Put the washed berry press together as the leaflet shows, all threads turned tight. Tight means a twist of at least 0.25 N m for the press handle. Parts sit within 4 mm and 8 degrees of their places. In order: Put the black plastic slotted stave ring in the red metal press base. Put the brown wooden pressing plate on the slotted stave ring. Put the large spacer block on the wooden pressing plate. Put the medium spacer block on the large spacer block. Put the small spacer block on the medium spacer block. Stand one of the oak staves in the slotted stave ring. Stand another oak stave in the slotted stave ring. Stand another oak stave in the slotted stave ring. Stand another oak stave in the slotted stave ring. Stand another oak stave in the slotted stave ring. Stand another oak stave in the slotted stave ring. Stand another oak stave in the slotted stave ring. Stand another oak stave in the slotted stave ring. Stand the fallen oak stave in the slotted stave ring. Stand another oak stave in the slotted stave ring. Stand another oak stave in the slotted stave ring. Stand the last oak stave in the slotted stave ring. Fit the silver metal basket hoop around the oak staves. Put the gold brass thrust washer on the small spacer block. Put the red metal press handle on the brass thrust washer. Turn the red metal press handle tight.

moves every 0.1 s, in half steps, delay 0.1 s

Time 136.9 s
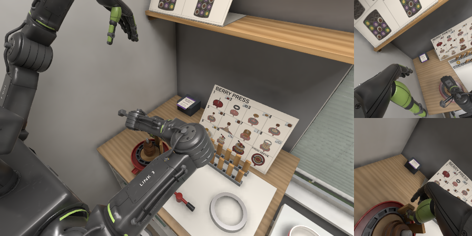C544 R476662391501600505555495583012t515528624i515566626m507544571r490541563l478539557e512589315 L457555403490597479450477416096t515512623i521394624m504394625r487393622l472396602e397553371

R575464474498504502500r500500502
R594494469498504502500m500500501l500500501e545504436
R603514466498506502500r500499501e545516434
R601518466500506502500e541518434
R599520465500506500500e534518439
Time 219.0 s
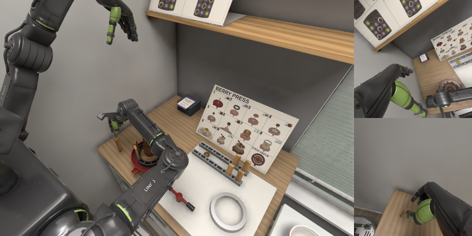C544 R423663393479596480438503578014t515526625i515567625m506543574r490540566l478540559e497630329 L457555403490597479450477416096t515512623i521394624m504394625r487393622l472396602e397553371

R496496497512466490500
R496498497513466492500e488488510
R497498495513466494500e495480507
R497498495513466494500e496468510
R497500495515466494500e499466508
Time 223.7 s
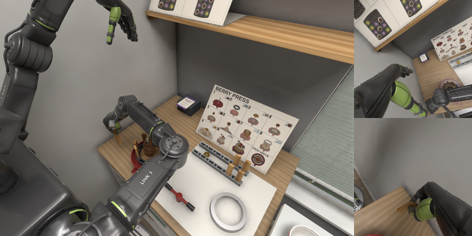C544 R427658392498600501406498533000t515537624i517557625m507544564r490541557l478541552e499616330 L456555403490597479450477417096t515512623i521394624m504394625r487393622l472396602e397553371

R557406487500518502500
R557406489500518502500
R560410490498518500500r499501499e529450468
R563422488496516497500e525452470
R562470490496516497500e525480472
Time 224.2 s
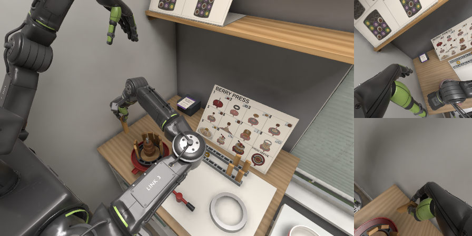C544 R443634389497600501413497549000t516537624i517557625m507545563r490542556l478542551e510603321 L457555403490597479450477416096t515512623i521394624m504394625r487393622l472396602e397553371

R554524493494514497500e527512472
R533562495496508499500e519532485
R512576498498504500500
R500578498
R496568497
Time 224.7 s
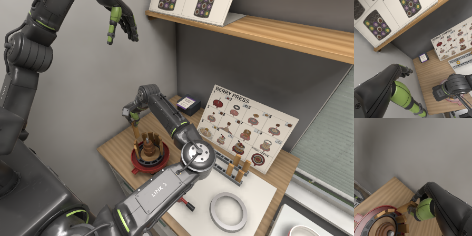C544 R453642388498600498417500556000t516537624i517557625m507545563r490542556l478542551e515605315 L457555402490597479450477416096t515512623i521394624m504394625r487393622l472396602e397553371

R496556497
R498544498
R498524498
hold
hold
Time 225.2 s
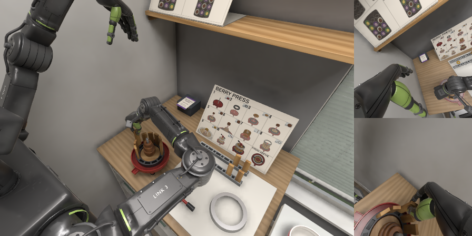C544 R453657388498600498417500556000t516537624i517557625m507545563r490542556l478542551e516613315 L457555403490597479450477416096t515512623i521394624m504394625r487393622l472396602e397553371

hold
hold
hold
R498498500
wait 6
R506506487508508501500
R514514478515514505500e533506457
R511514480512510504500e524508467
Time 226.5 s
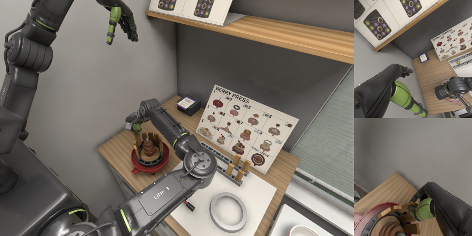C544 R453657387498600500419499558000t516537624i517557625m507545563r490542556l478542551e517614313 L457555403490597479450477416096t515512623i521394624m504394625r487393622l472396602e397553371

R504506490e508504489
R498504498e500508498
R498506502e500506500
R498506502
R498508498
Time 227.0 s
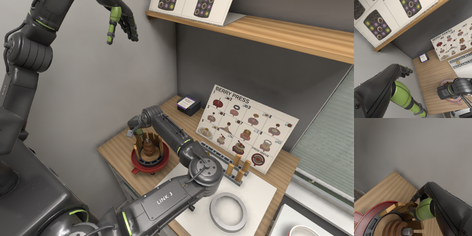C544 R455661385497600505421494562000t516537624i517557625m507545563r490542556l478542551e520615309 L457556403490597479450477416096t515512623i521394624m504394625r487393622l472396602e397553371

R499508496
R499514496
R498516498
R498514500
R498510500
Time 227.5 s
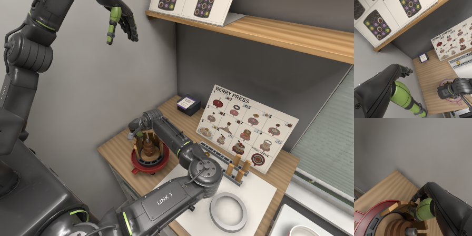C544 R455664385496600505421494562000t516537624i517557625m507545563r490542556l478542551e520617309 L457555402490597479450477416096t515512623i521394624m504394625r487393622l472396602e397553371

R498506500t503511497r500501500
R498502498
hold
hold
hold
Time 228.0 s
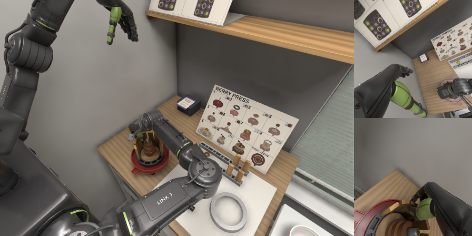C544 R455666385497600505421494562000t516537624i517558625m507545563r490543556l478542551e520618309 L457555402490597479450477416096t515512623i521394624m504394625r487393622l472396602e397553371

hold
R498496498t501508498i500492498
R498494498t500503499i500497499
Rt500499500i500501500
Rt501497500i501503500
Rt501495500i500505500
Rt500493500i499506500m500500502r500498503l500499501
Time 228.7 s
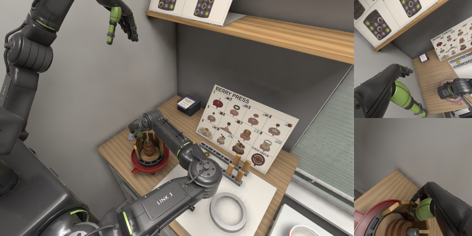C544 R455665385497600505421494562002t516536624i516560625m507545563r490543556l478542551e520618309 L457555403490597479450477416096t515512623i521394624m504394625r487393622l472396602e397553371

Ri499503500m500499507r500499503l501497503
Rt499497500i499501500m500499505r500498507l501498505
R498494500t499497500i499502500r500500504l501499503
R500466498500502500500t499497500m500499504r500500504l500500502
R502434498500506500500i500502500r500500502l500500502
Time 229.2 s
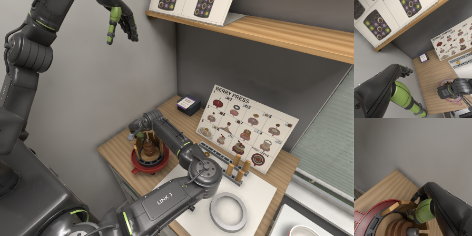C544 R455665385497600505421494562011t516529624i515565625m507544569r490541562l478539556e520618309 L457555403490597479450477416096t515512623i521394624m504394625r487393622l472396602e397553371

R519422497500518498500r500500502
R539428494500530498500m500500502r500500502l501500502e516450474
R558442489500536500500m500501502l501500502e523454459
R571456487500536500500r500499501
R579468487498536500500
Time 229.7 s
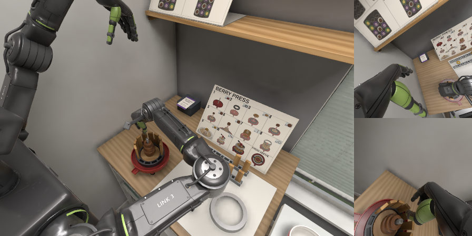C544 R463648384498600506435494576014t515526624i515567626m507543573r490541565l479539559e524606303 L457555403490597479450477416096t515512623i521394624m504394625r487393622l472396602e397553371

R583476485498536500500
R588482482498536498500
R593486479498536498500
R593490477498536500500e517492446
R593494475498536500500e515494446
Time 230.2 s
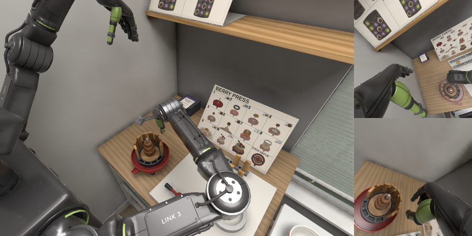C544 R484642381500600505461495592014t515526624i515567626m507543574r490540566l479539559e530603289 L457555402489597479450477416096t515512623i521394624m504394625r487393622l472396602e397553371

R593498475498536498500e512500449
R594500473498538500500e510502451
R596502469498538500500e508502453
R597506467498536500500e505502454
R595510467498536500500
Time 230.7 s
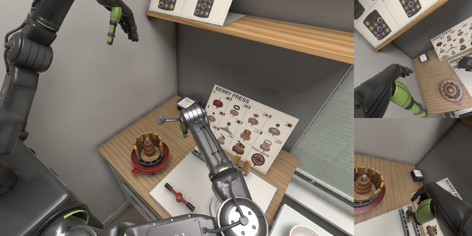C544 R513642373501600503498497600014t515526624i515567626m507543574r490540566l479539559e533602274 L457555402490597479450477416096t515512623i521394624m504394625r487393622l472396602e397553371

R593510466498536500500
R591514464498536500500
R589518464498536500500
R587524463500538500500
R581528463500536500500e500508474
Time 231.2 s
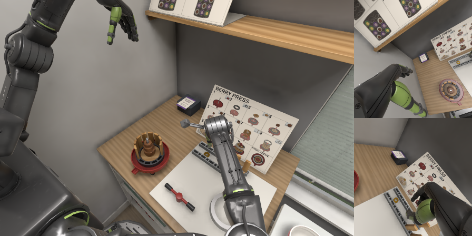C544 R539646363501600501532499595014t515526624i515567626m507543574r490540566l479539559e534605263 L457555402489597479450477416096t515512623i521394624m504394625r487393622l472396602e398553370

R573534463500536500500e500506478
R564538468498534500500
R547546475498530502500
R531548483500526500500
R514548490500516500500
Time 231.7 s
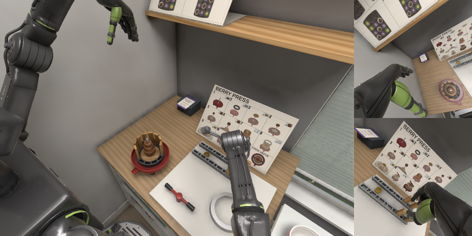C544 R558657354499600500560500580014t515526624i515567626m507543574r490540566l479539559e534608258 L457555402490597479450477416096t515512623i521394624m504394625r487393622l472396602e397553371

R503540496500508500500
R496524499
hold
hold
hold
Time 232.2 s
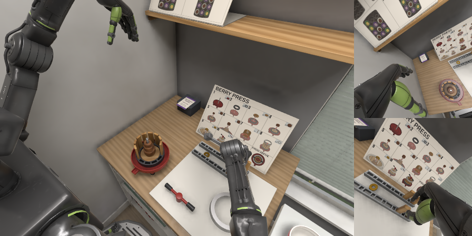C544 R560666353499600500567500575014t515526624i515567626m507543574r490540566l479539559e534611258 L457555402489597479450477416096t515512623i521394624m504394625r487393622l472396602e397553371

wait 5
R496496501
hold
hold
hold
R500512500
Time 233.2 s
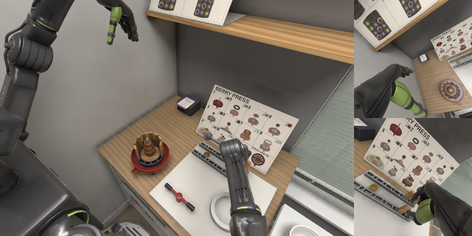C544 R560666353499600500567500575014t515526624i515567626m507543574r490540566l479539559e534611259 L457555402489597479450477416096t515512623i521394624m504394625r487393622l472396602e397553371

R500528498500500498500
R500536498
R498532500
R498526500
R496520499
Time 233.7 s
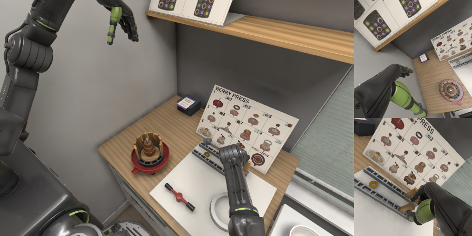C544 R561673353500600500567500575014t515526624i515567626m507543574r490540566l479539559e534613259 L457555402489597479450477416096t515512623i521394624m504394625r487393622l472396602e397553371

R496510499
R496502499
hold
Rt500505500i500495500
hold
Rt500505500i500494500
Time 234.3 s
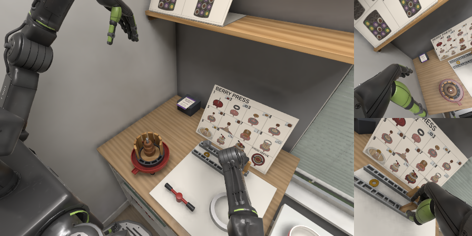C544 R561676353500600500567500575013t515527624i515566626m507543574r490540566l479539559e534614259 L457555402489597479450477416096t515512623i521394624m504394625r487393622l472396602e397553371

Rt500504500i501494500
Rt500504500i501494500
Rt500504500i501494500
Rt500504500i501494500
Rt500502499i500497499
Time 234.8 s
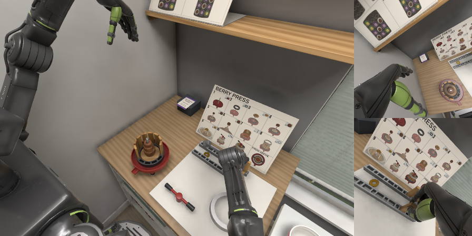C544 R561676353500600500567500575001t515534625i516557626m507543574r490540566l479539559e534614259 L457555402490597479450477416096t515512623i521394624m504394625r487393622l472396602e397553371

Rt501506498i501494497m500500499r500500499l500500499
Rt501511496i501490495m500500497r500500497l500500497
Rt501512496i502489496l501500497
Rm500500497r500500497l501501497
Rm500500497r500500497l501501497
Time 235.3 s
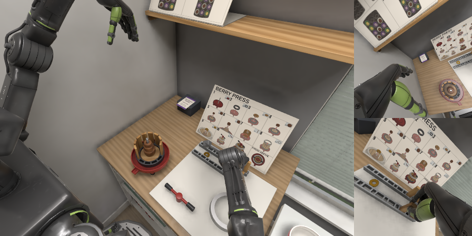C544 R561676353500600500567500575000t515535624i516556625m507544572r490540563l479539557e534614259 L457555402489597479450477416096t515512623i521394624m504394625r487393622l472396602e397553371

Rt501510497m500500497
Rm500500497r500500497l500500498
R496492499
R494462501500498498500m500500497r500501497l500501498e502482502
R484432501
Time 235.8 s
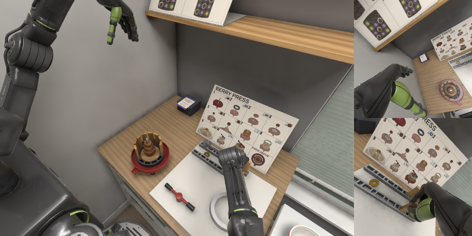C544 R561676353500600500567500575000t515536624i517556625m507544567r490540559l479540553e534614259 L457555402489597479450477416096t515512623i521394624m504394625r487393622l472396602e397553371

R448432506499496494500m500500497
R409452510495494491500m500501498r500501499l500501499
R391462513495494491500
R389464512497494493500
R389462512499494496500m500501499r499501499e501482533
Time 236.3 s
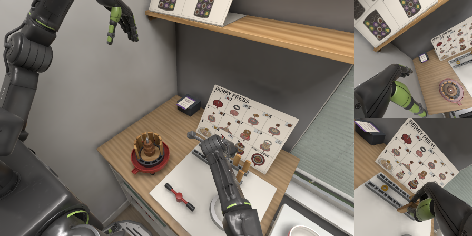C544 R545662355506600499563497577000t515536624i517556625m507545564r490542557l478541551e534609260 L457555402490597479450477416096t515512623i521394624m504394625r487393622l472396602e397553371

R391460511498496498500e499476544 Le504502499
R391458511498496498500e495472554
R391458511498496498500
R393452511
R395450511500498500500
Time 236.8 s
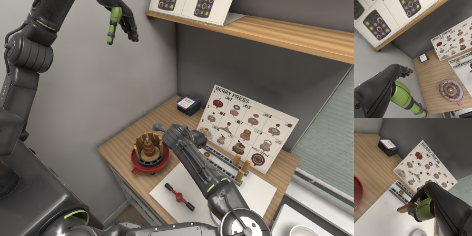C544 R516651358510600498560495580000t515536624i517556625m507546563r489542556l478542551e534603272 L457555402489597479450477417096t515512623i521394624m504394625r487393622l472396602e397553371

R395450509500496500500
R395450509e471456576
R395448509500498502500
R395448509500496502500
R395450507499496504500
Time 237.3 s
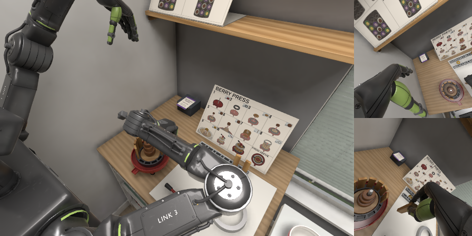C544 R488638361510600499558495581000t515536624i517556625m507546563r489542556l478542551e527593291 L457555402489597479450477416096t515512623i521394624m504394625r487393622l472396602e397553371

R395460507501498504500t502510497
R399490508501498506500e448476569
R410524506501498508500e452480557
R441556503e472496538
R476578500501500504500e490520523
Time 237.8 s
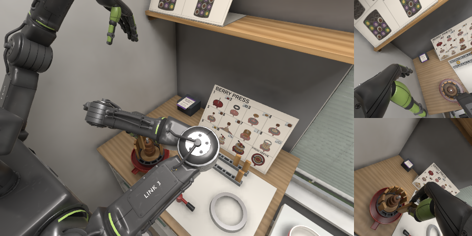C544 R461633364505600500557497582000t515535624i517556625m507546563r489542556l478542551e514585310 L457555402490597479450477416096t515512623i521394624m504394625r487393622l472396602e397553371

R494582497
R501572496
R499562496
R498548498
R498526498
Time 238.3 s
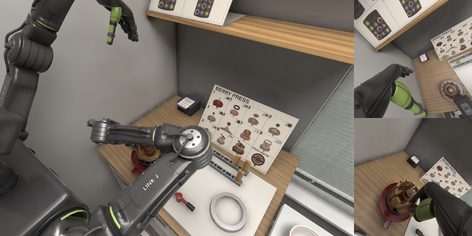C544 R458652364504600500557498582000t515535624i517556625m507546563r489542556l478542551e512593316 L457556403490597479450477416096t515512623i521394624m504394625r487393622l472396602e397553371

hold
R498498498
hold
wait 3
R500500498
hold
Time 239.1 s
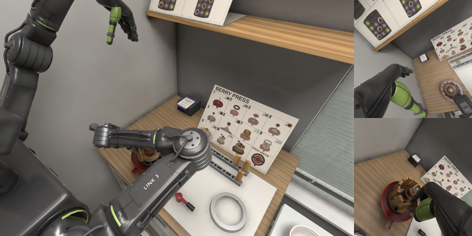C544 R458657364504600500557498582000t515535624i517556625m507546563r489542556l478542551e512595316 L457555403490597479450477416096t515512623i521394624m504394625r487393622l472396602e397553371

hold
hold
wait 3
R498502502500502500500t503511497
R497506504500506500500
R497508506502508498500
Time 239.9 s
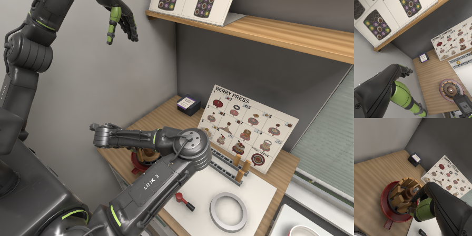C544 R458658364504600500557498582000t516535624i517556625m507546563r489542556l478542551e512596317 L457555402490597479450477416096t515512623i521394624m504394625r487393622l472396602e397553371

R497506506502508498500
R497506504
R498506500
R500506498
R500506498
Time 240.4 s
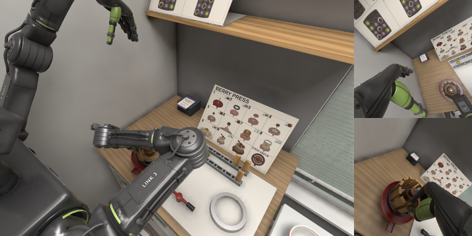C544 R458660366504600501561497579000t517536624i517556626m507546563r489542556l478542551e511597319 L457555403490597479450477416096t515512623i521394624m504394625r487393622l472396602e397553371

R498506498
R498506498
R498510498
R498512498
R498514498
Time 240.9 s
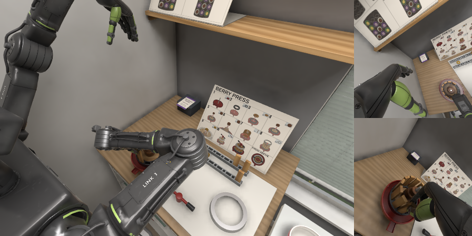C544 R458662366504600501561497579000t516536624i517556626m507546563r489542556l478542551e511599319 L457555403490597479450477416096t515512623i521394624m504394625r487393622l472396602e397553371

R500514498
R500512498
R498506498
R498502498t501510497
hold
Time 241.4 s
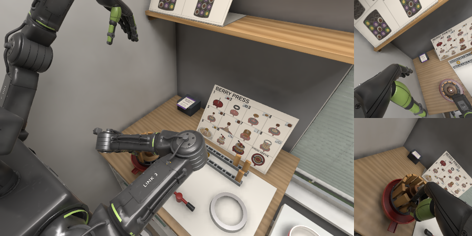C544 R458666366504600501561497579000t516536624i517556626m507546563r489542556l478542551e511601320 L457555403490597479450477416096t515512623i521394624m504394625r487393622l472396602e397553371

hold
R500498500
R500496500t501508498i501492497
Rt500503499i500497499e498492500
Rt500499500i500501500
Rt500497500i500503500
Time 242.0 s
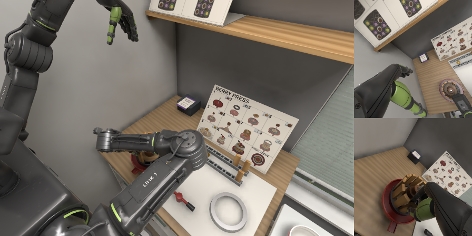C544 R458666366504600501561497579001t516535624i517556626m507546563r489542556l478542551e510600320 L457556403490597479450477416096t515512623i521394624m504394625r487393622l472396602e397553371

Rt501495500i500505500
Rt500493500i499508500m500498504r500499502l500499501
R498498498t499496500m500499504r500498506l501498505
Rt499499500i499503500m500500505r500500505l500499504
R498492498t499498500i499503500m500500503r500500503l500499502
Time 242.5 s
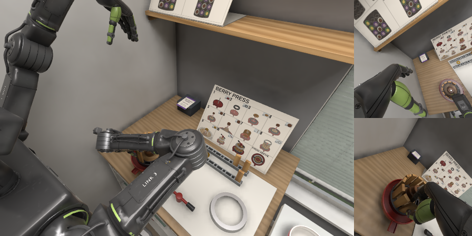C544 R458666366504600501561497579012t516528624i516565626m507544566r490541560l479540554e510600320 L457555403490597479450477416096t515512623i521394624m504394625r487393622l472396602e397553371

R501464496r500500502l500500502
R511436496m499498504r500500502
R544440493500502500500m499499504r500500502
R581464489r500500502l501500502
R604486486m500500502r500500502e566496407
